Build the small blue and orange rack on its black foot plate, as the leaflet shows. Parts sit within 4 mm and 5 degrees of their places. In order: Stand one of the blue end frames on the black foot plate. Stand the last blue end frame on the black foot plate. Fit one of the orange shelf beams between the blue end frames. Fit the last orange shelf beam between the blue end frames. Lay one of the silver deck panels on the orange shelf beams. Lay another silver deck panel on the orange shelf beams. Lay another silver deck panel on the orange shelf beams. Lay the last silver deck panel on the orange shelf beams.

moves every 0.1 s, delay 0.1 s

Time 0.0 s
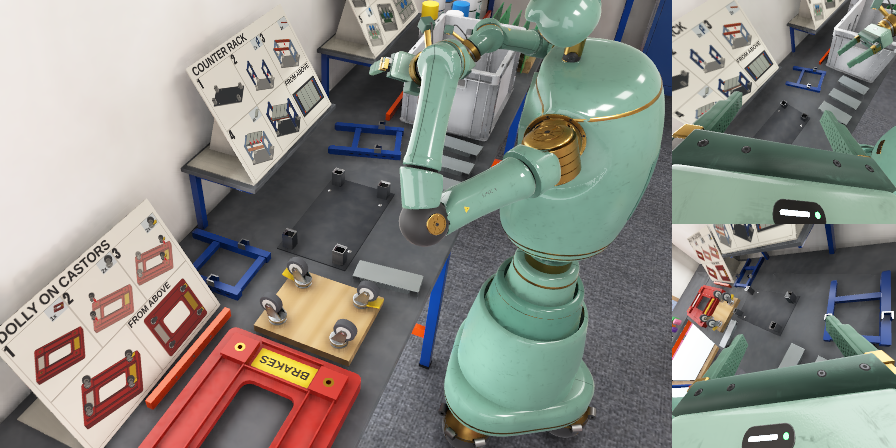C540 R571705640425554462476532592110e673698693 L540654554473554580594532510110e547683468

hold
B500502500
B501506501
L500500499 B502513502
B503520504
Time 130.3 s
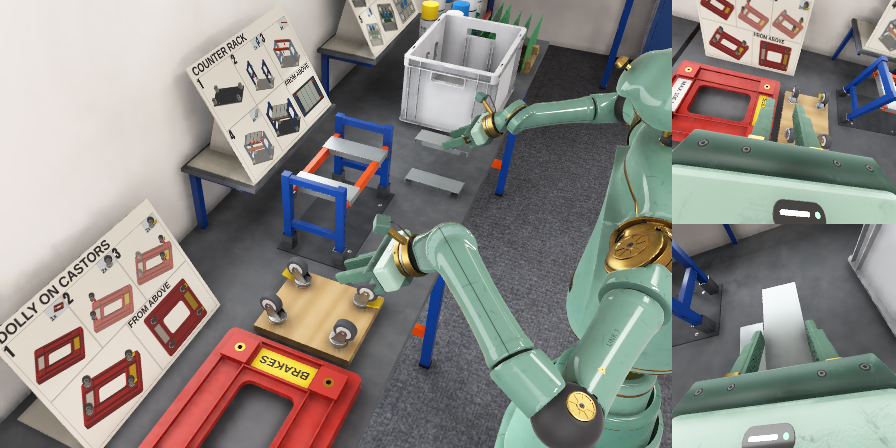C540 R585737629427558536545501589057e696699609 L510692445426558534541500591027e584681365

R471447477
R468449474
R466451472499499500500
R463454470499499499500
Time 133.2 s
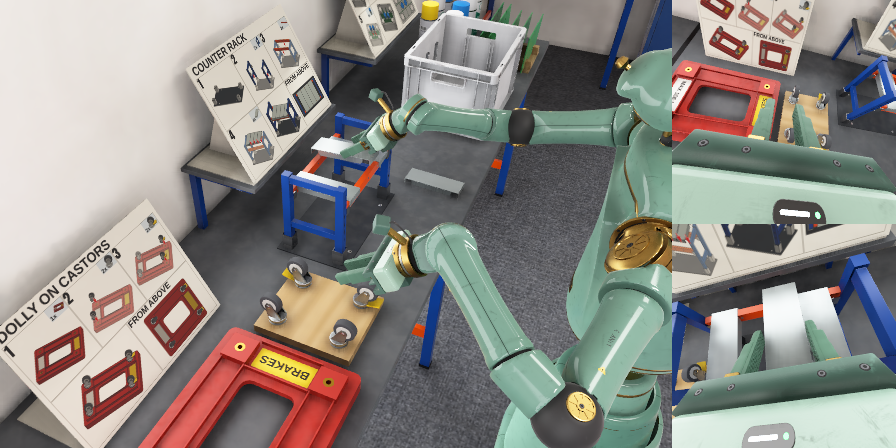C540 R514715575429563532541500591057e620699578 L510692445426558534541500591027e584681365

R501508499
R501509500
R501508500
R501506501
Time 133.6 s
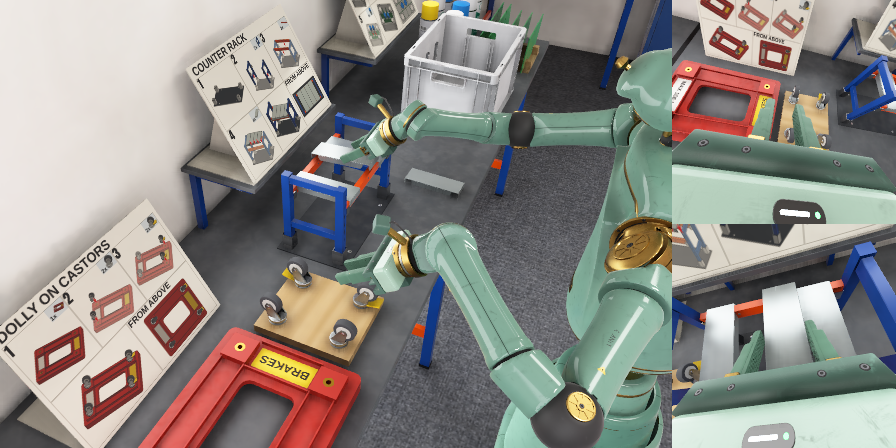C540 R514718575429563532541500591057e621701578 L510692445426558534541500591027e584681365

R501504501
R501503501
R501502500
R500501500
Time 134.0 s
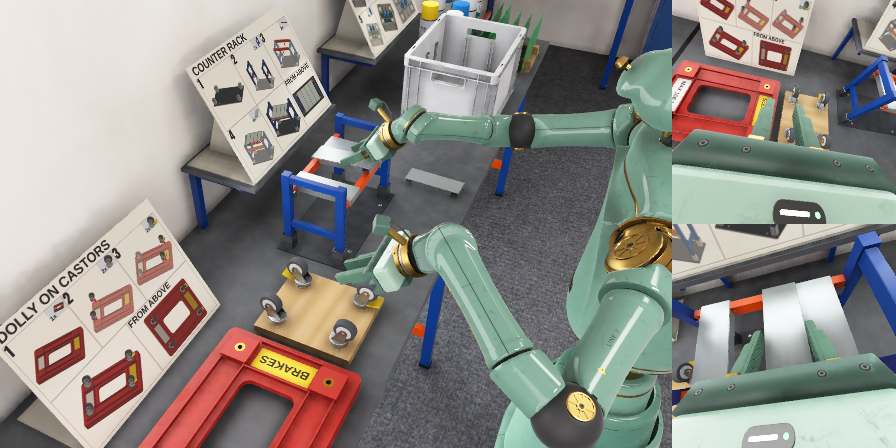C540 R514720575429563532541500591057e621701578 L510692445426558534541500591027e584681365

R500500500
hold
R501499500
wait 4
R501498500
hold
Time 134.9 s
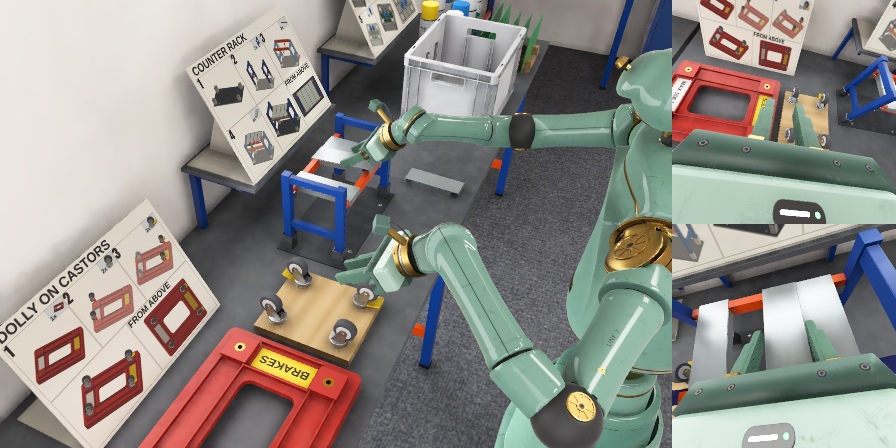C540 R514721575429563532541500591057e621701578 L510692445426558534541500591027e584681365

R501498500500500500515
R500499500500500500504
R501498500
R504493498
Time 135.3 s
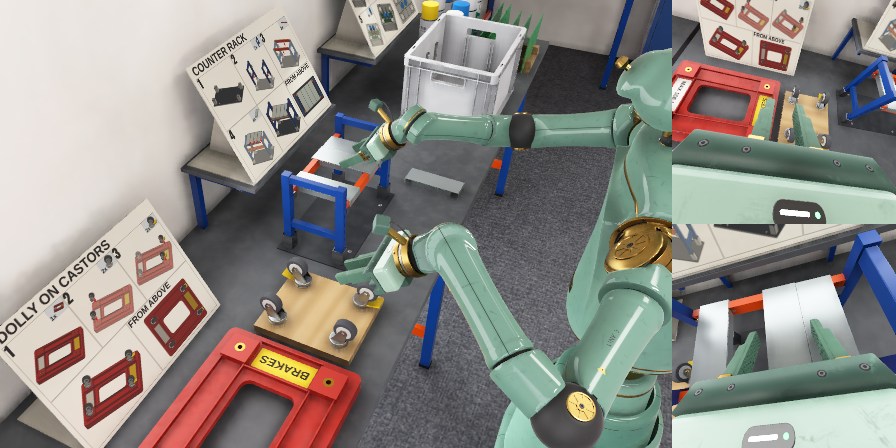C540 R514720575429563532541500591061e621701578 L510692445426558534541500591027e584681365

R508486497
R511478495
R515473495500500501507
R522469498e507500509
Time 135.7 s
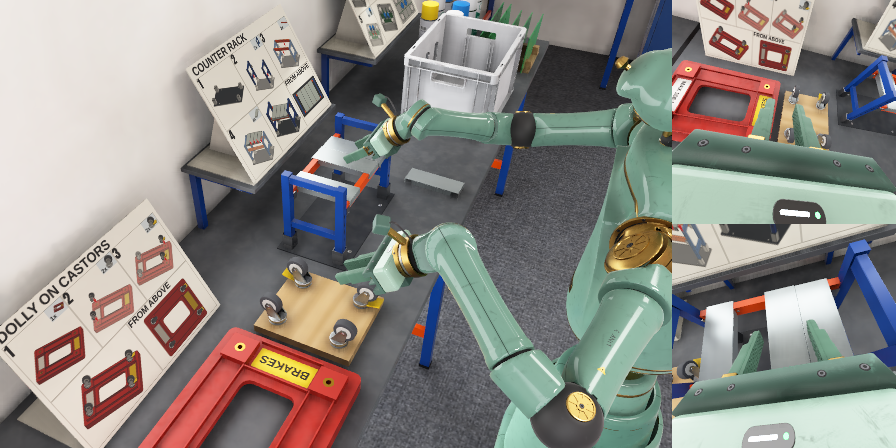C540 R518714574429563532541500591061e623700580 L510692445426558534541500591027e584681365

R530470503
R540477510
R549487519500501501500
R555499525
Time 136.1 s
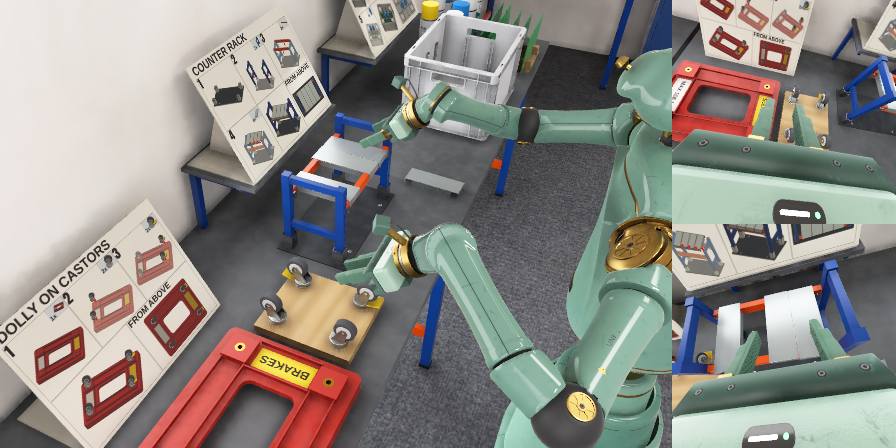C540 R532703576428562532541501591068e631703589 L510693445426558534541500591027e584681365

R557509527501501501500
R556517528
R555524527501501500500
R553529526500501500500
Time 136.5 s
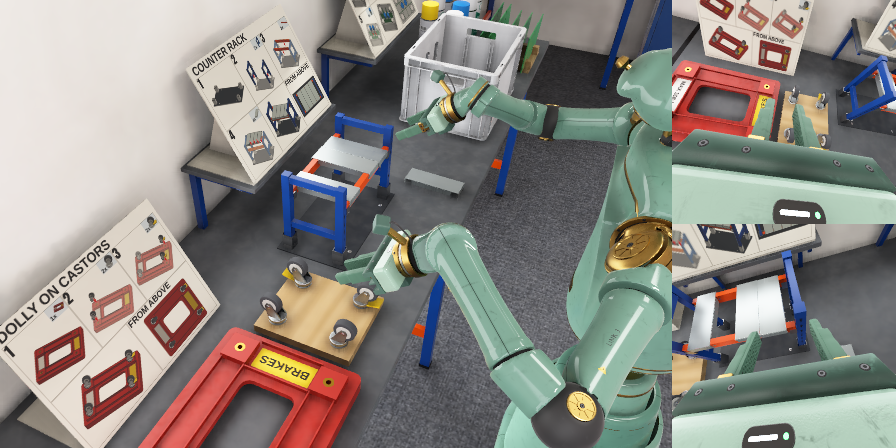C540 R554707587427560534542500591068e655708601 L510692445426558534541500591027e584681365

R551533525500501501500e567504517
R547536523
R543538521501501500500
R538537519501501500500
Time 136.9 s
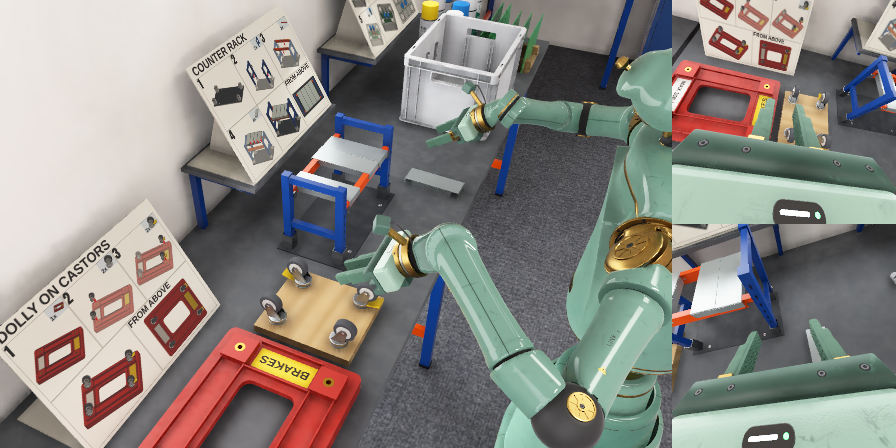C540 R575721597427559535543501590068e682707607 L510692445426558534541500591027e584681365

R533536517
R526534515500500501500
R519532513
R510530510500501500500
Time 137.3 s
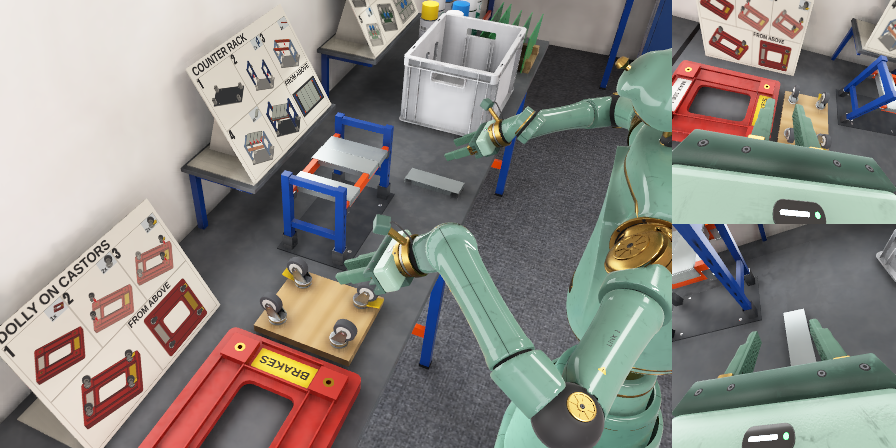C540 R587736604426557535544501590068e697701608 L510692445426558534541500591027e584681365

R503526507
R498521505
R496515503
R497508501
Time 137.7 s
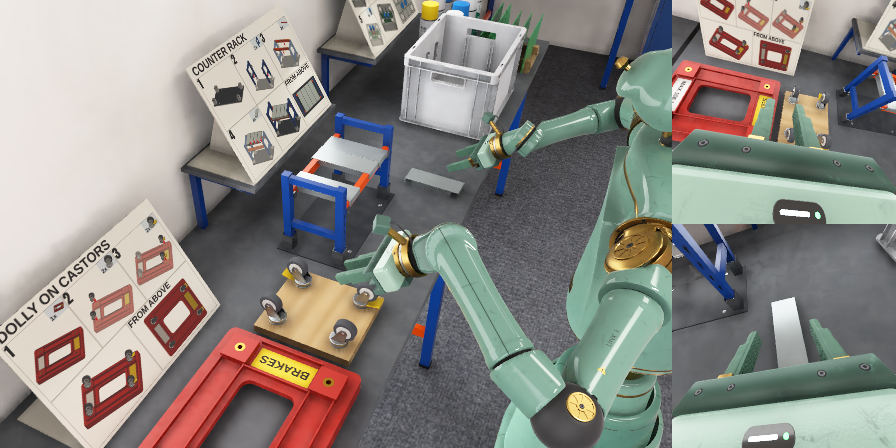C540 R588746607427558536544501590068e697705606 L510692445426558534541500591027e584682365

R499503501
R500501500
hold
hold
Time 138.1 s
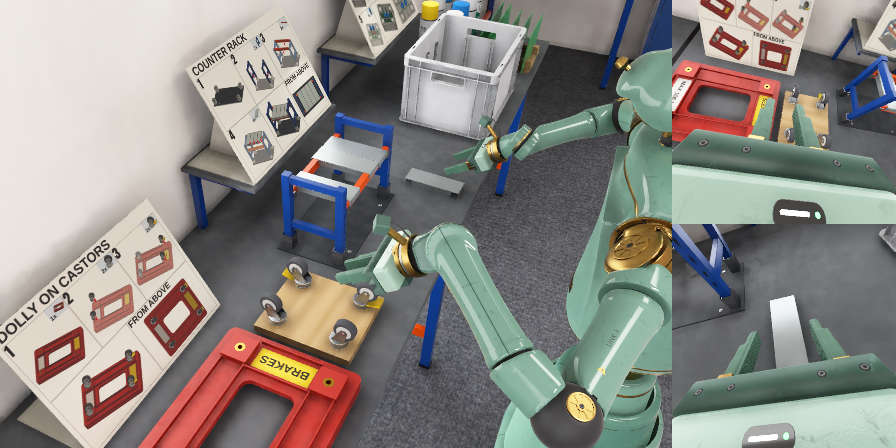C540 R587747607427558536544501590068e697705606 L510692445426558534541500591027e584682365

hold
R496508501501500501500
R492516502
R490520503500500501500
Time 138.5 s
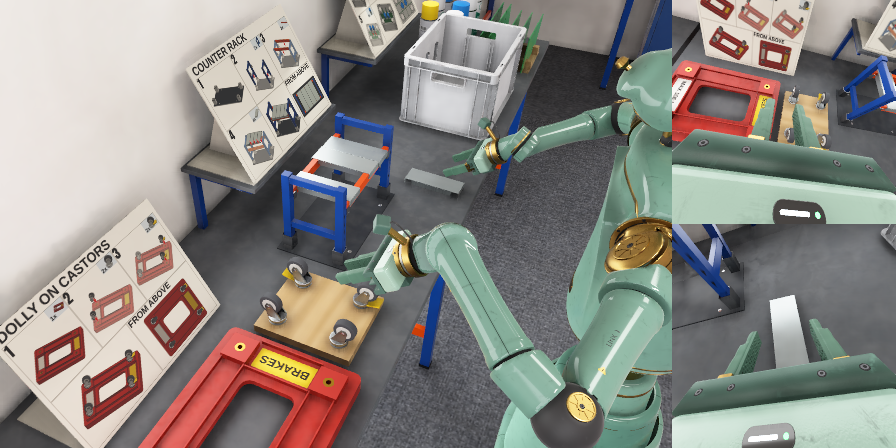C540 R586751607426557536545500590068e696708605 L510692445426558534541500591027e584682365

R491519503
R492518503
R493516503
R494513503
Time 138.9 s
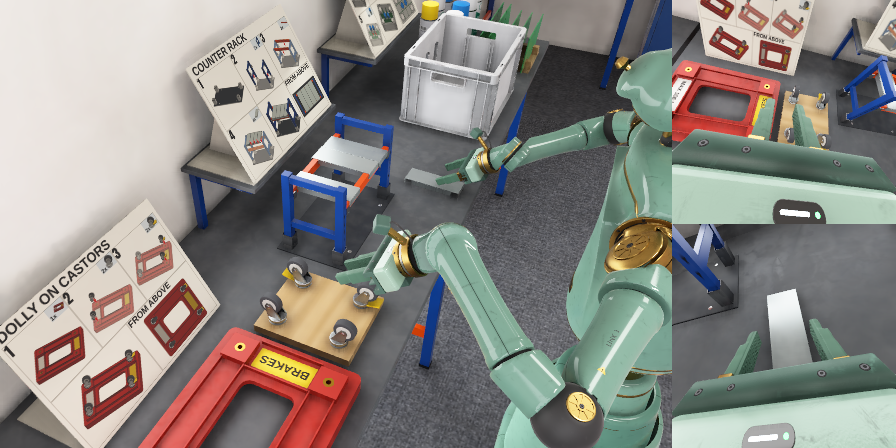C540 R582758609426557536545501590068e692714602 L510692445426558534541500591027e584682365

R496511502
R497508502
R498506501
R499503501
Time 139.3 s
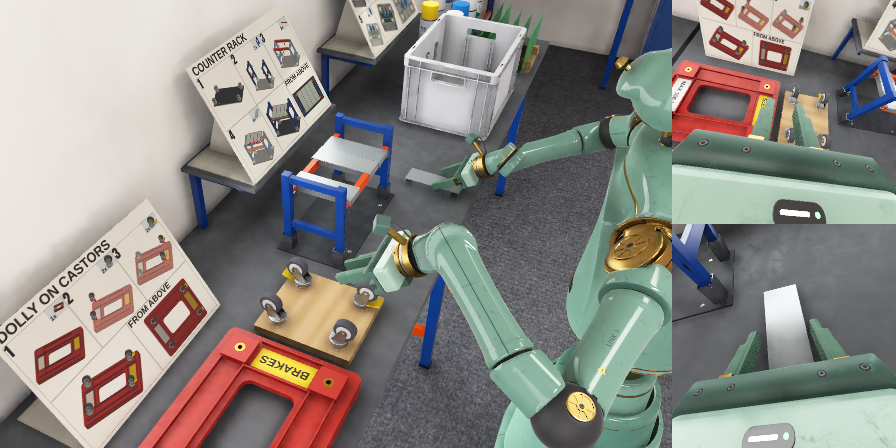C540 R580762610426557536545501590068e691716601 L510692445426558534541500591027e584682365

hold
hold
R500500500500500500460
R500500500500500500460
R500500500500500500460
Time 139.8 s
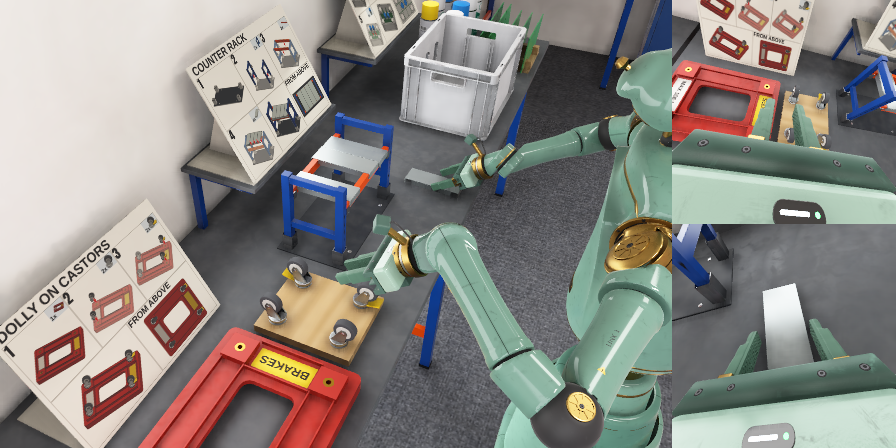C540 R580763610426557536545501590057e691716601 L510692445426558534541500591027e584682365

R500500500500500500490
R500500500500500500490
R501500500500500500490
hold
hold
R500500500
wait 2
R500492500
R500482499
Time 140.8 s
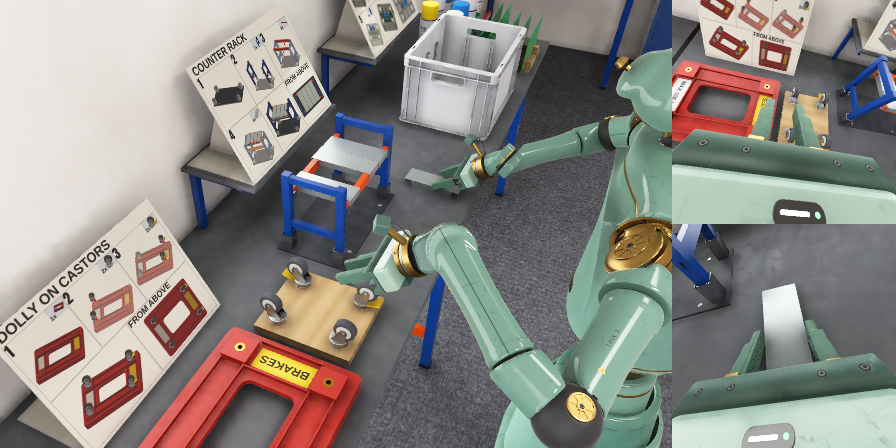C540 R580762610426557536545501590057e691716601 L510693445426558534541500591027e584682365

R500472498
R501467495
R501462490
R501457484
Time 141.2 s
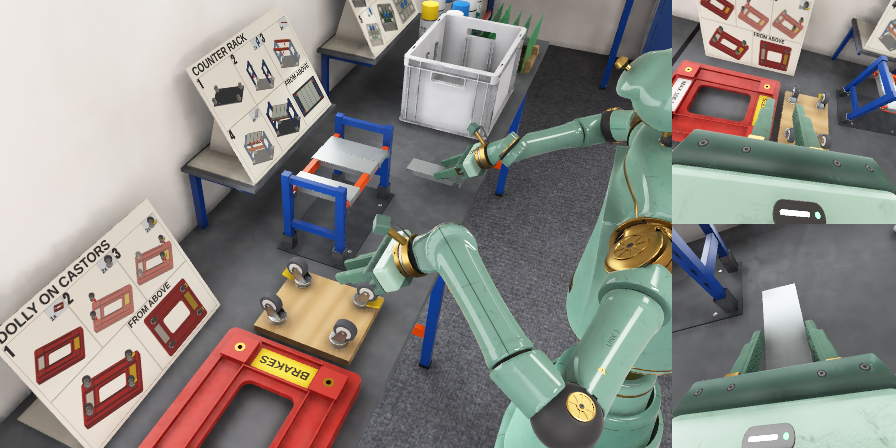C540 R580749607426557536545501590057e691710604 L510692445426558534541500591027e584682365

R501452477500500499500
R500448471
R497446466499499499500
R494446463e466507497
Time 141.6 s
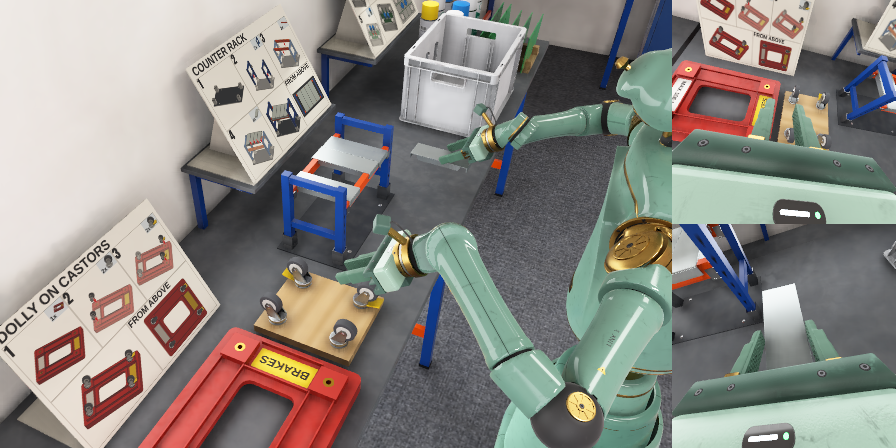C540 R580729596427558536544501590057e686707607 L510692445426558534541500591027e584682365

R488448461
R482450461500500499500
R472455461500499499500
R463460462500499499500
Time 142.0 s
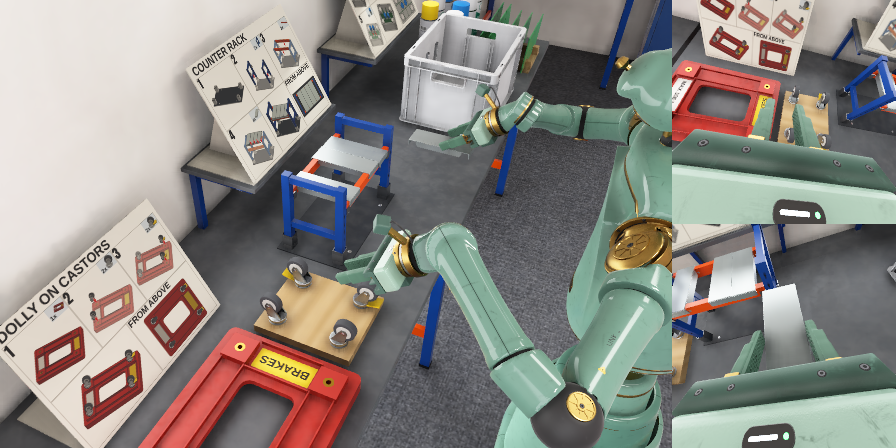C540 R573709581427559535544500590057e662710602 L510692445426558533541500591027e584681365

R455468464499499499500
R449475468
R444485473500499499500
R441493478
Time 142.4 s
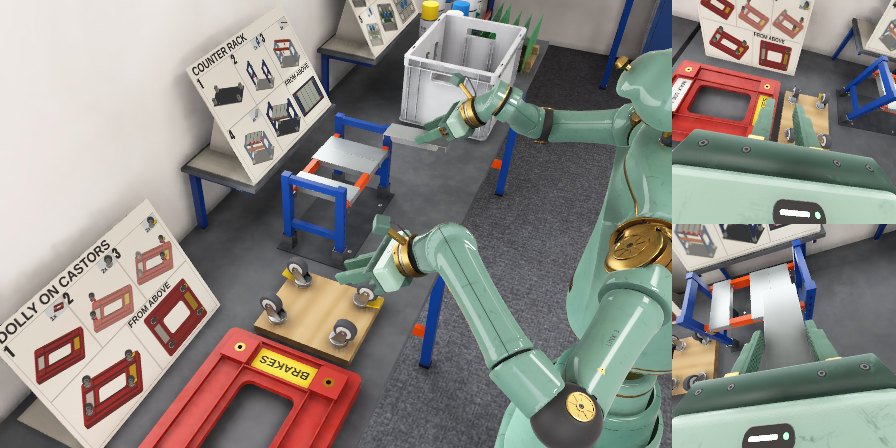C540 R552699568429561534543500590057e635705591 L510692445426558533541500591027e583681365

R440501483499499500500
R442507487
R447510491
R452512493500499501500
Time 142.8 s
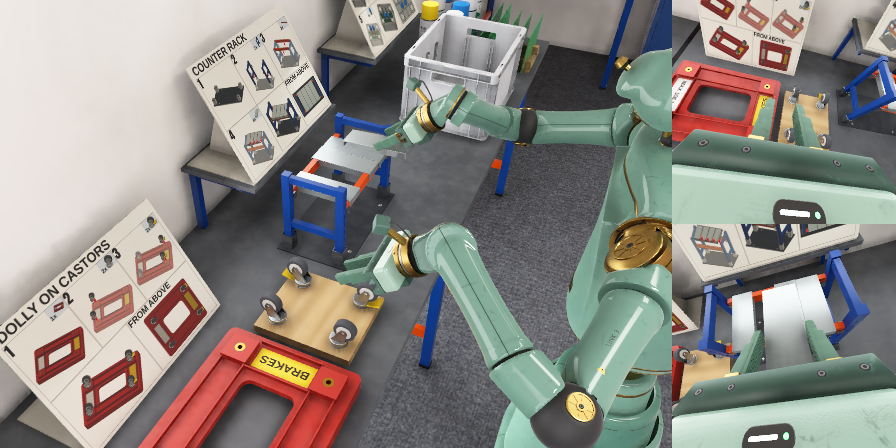C540 R528701562430563533543500590057e621699579 L510693445426558533541500591027e584681365

R458513496
R464514498500499500500
R471515499
R478516501
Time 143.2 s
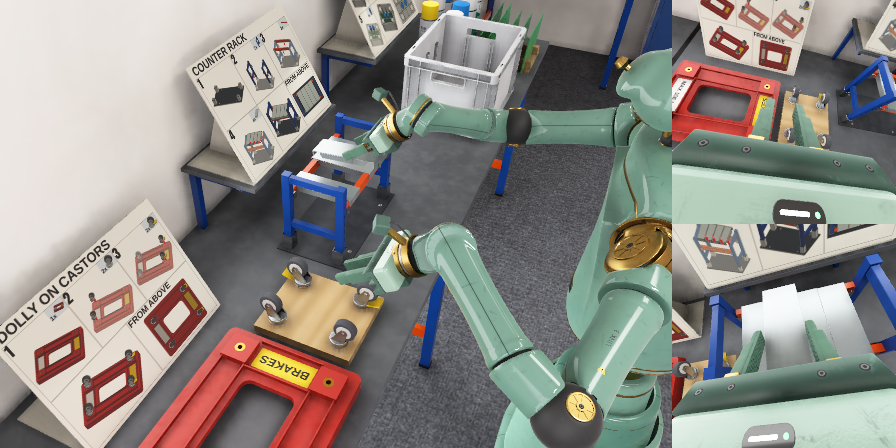C540 R512707561430563533542500591057e614694571 L510693445426558533541500591027e584681365

R486515502
R492513503
R497509502
R499505501
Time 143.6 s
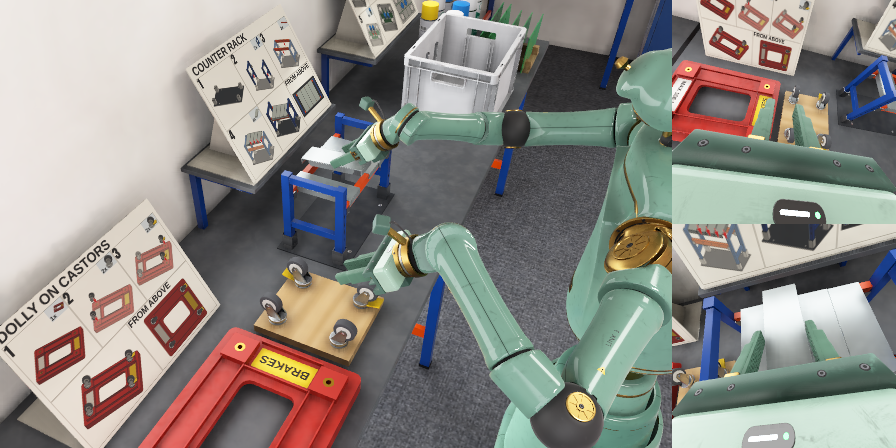C540 R508712561429563533542500591057e613694568 L510692445426558534541500591027e584681365

hold
hold
hold
R501503500
R500506501
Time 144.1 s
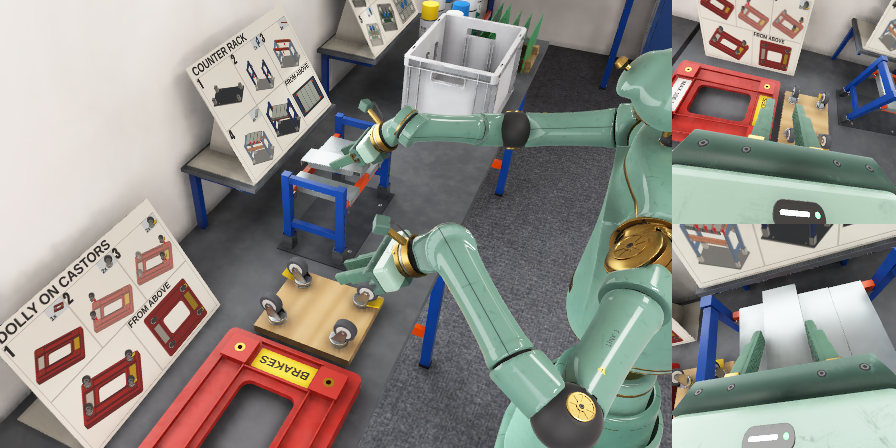C540 R508713561429563532542500591057e613695568 L510692445426558534541500591027e584681365

R500507501500499501500
R500507501
R501508500
R501509500
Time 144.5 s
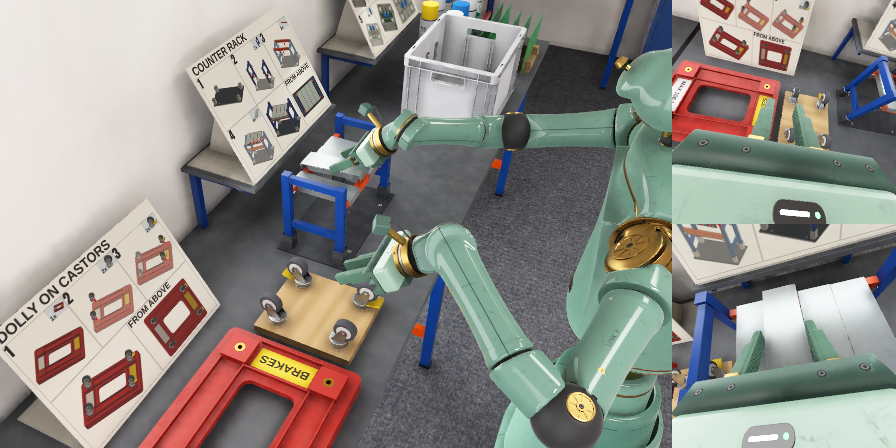C540 R508716562429562532541500591057e614696569 L510692445426558534541500591027e584681365

R501508500
R500506500
R500504500
R501503499
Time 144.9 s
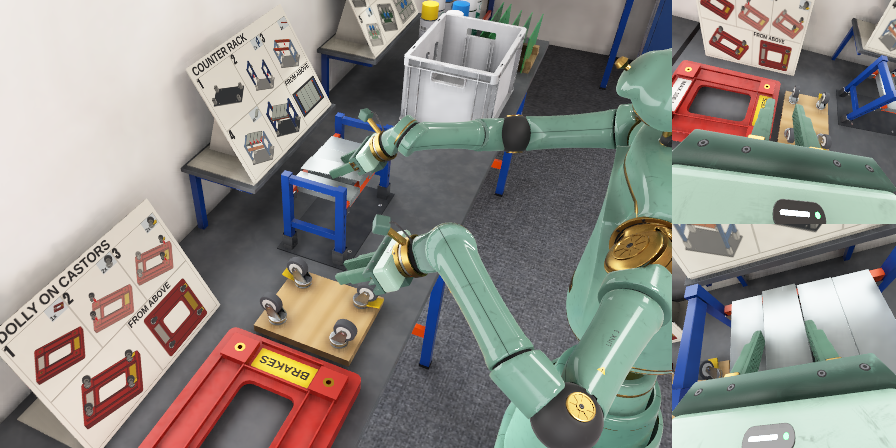C540 R507720562429562532541500591057e614698568 L510692445426558534541500591027e584681365

R501502499
R501501500
hold
hold
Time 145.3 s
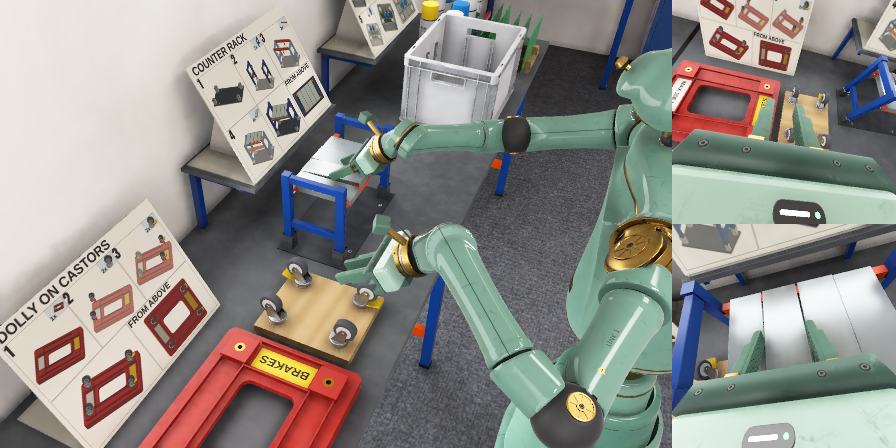C540 R508721562428562532541500591057e615698569 L510692445426558534541500591027e584681365

R500500500499500499514
R500500500499500499504
hold
hold
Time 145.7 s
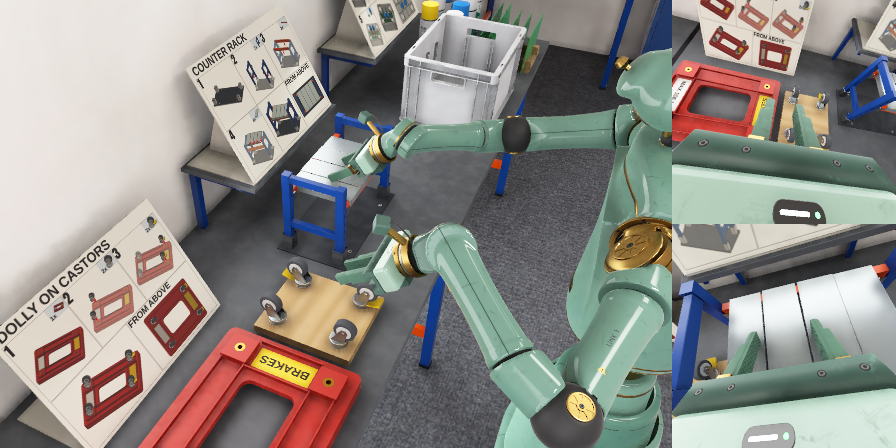C540 R507721562429563531541501591061e614698568 L510692445426558534541500591027e584681365

R501498500
R504493499
R507486497 L501499500500500500540
R510480496 L501499500500500500540
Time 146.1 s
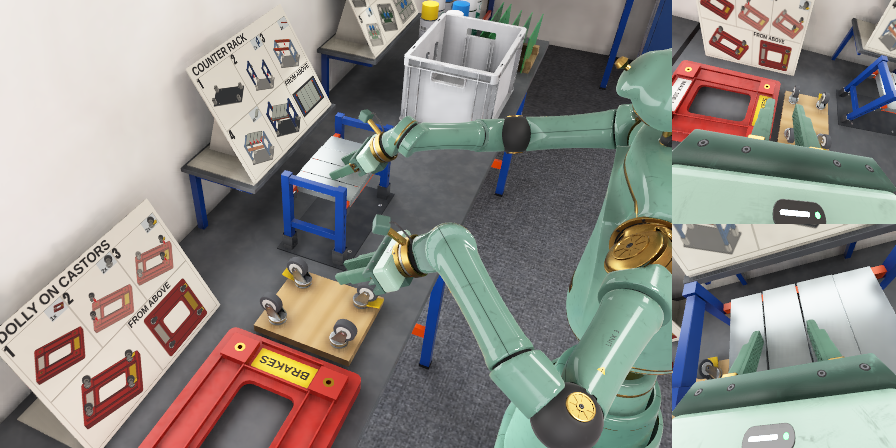C540 R509718561429563531541501591061e615698569 L510692445426558534541500591038e584681365

R512475495 L501499500500500500540
R516471493 L500500500500500500534
R520469490500500500538
R524470488
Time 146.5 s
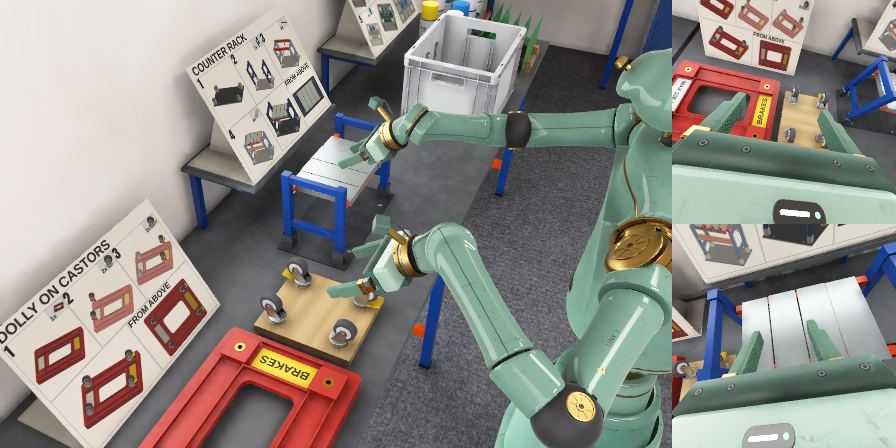C540 R515707558429563531541501591069e616697572 L510693445426558534541500591101e583682365

R527473488500501499500
R527477488 L501499500
R524479488
R521482490500500499500
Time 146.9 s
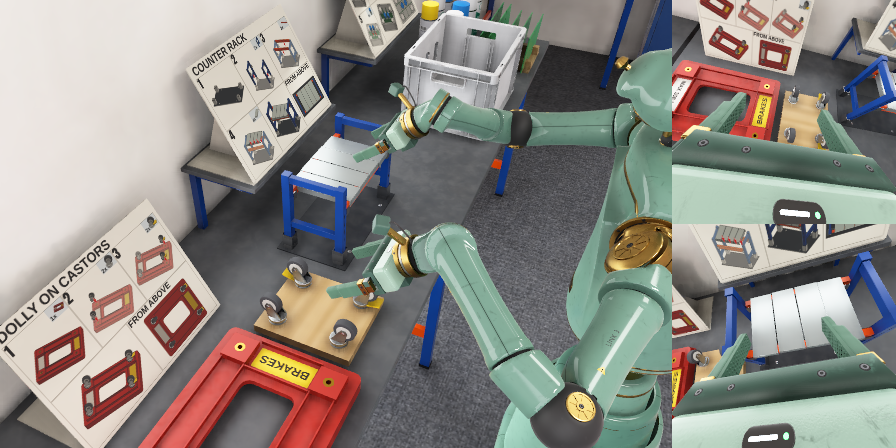C540 R526697554429563532541501591099e617697573 L510693445426558534541500591101e583682365

R518484491
R515487493
R512490494
R507494496
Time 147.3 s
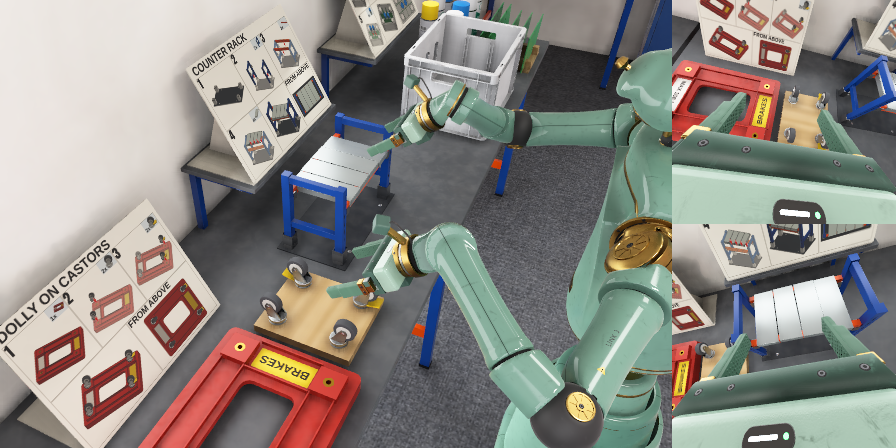C540 R532691551429563532541500591099e616697573 L510692445426558534541500591101e583682365

hold
hold
hold
hold
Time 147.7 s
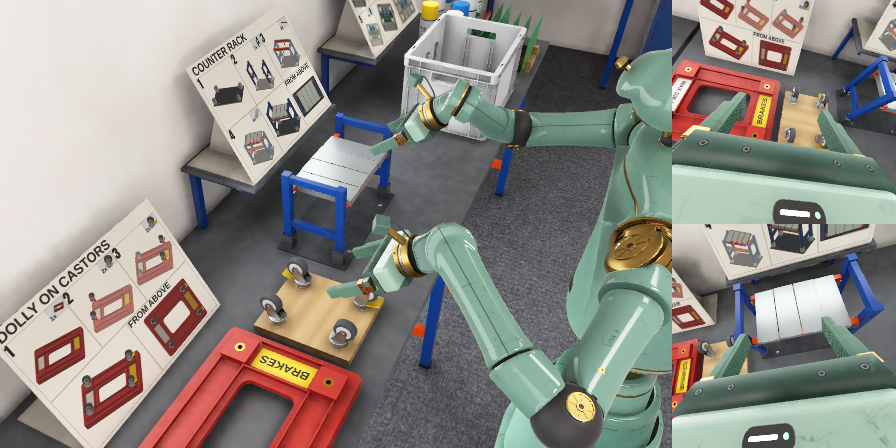C540 R533691550430564532541500591099e616697573 L510693445426558534541500591101e583682365

hold
hold
hold
hold
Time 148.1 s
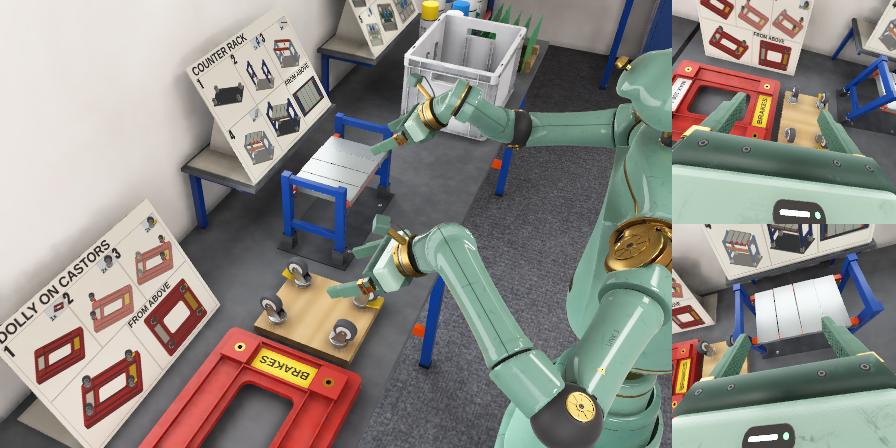C540 R533691550430564532541500591099e616697573 L510692445426558534541500591101e583682365

hold
hold
hold
hold
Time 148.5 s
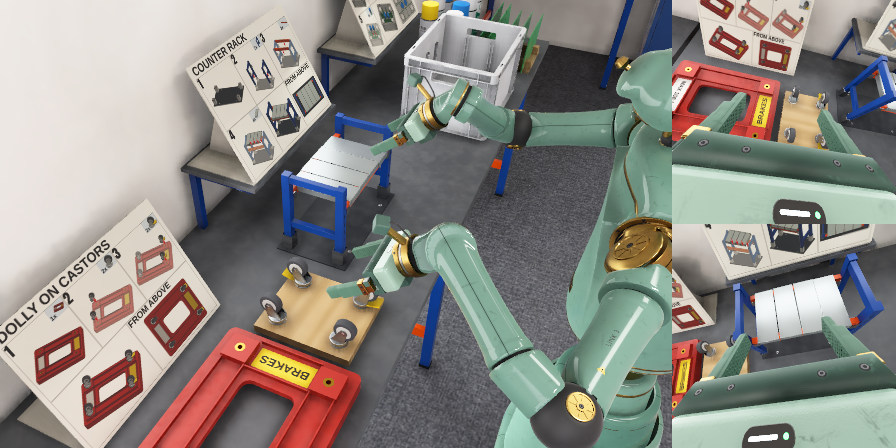C540 R533691550430564532541500591099e616697573 L510692445426558534541500591101e583682365

done
